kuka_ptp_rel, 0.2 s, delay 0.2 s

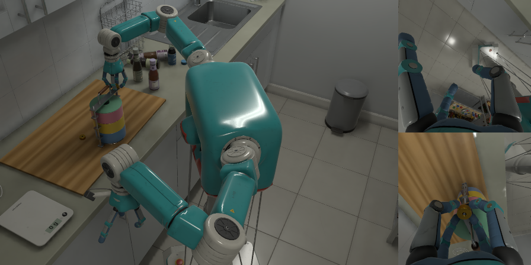R joints 68 92 -58 115 102 -91 -39, 382 -406 230, 0 0 -100, 19 98 0, 28, tips 0 -21 123, 20 0 123, 0 21 124, -22 0 124. L joints 78 87 -52 119 -70 101 5, 363 344 300, 0 0 -100, 67 -74 0, 43, tips 0 28 123, 96 0 109, 0 -28 123, -96 0 108. Torso joints 522. Base. Camera 319 1006 1167, -16 -74 -66, -98 19 2

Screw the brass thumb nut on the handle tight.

R: PTP_REL {A1 -0.46, A2 1.08, A3 0.58, A4 0.15, A5 0.80, A6 1.43, A7 -0.81}
R: GRIP(17.3)
R: SET_thumb({thumb_x 0.0, thumb_y 2.6, thumb_z 0.0})
R: SET_index({index_x -2.8, index_y 0.0, index_z 0.0})
R: SET_middle({middle_x 0.0, middle_y -3.6, middle_z -0.1})
R: SET_ring({ring_x 3.2, ring_y 0.0, ring_z 0.0})
L: GRIP(43.0)
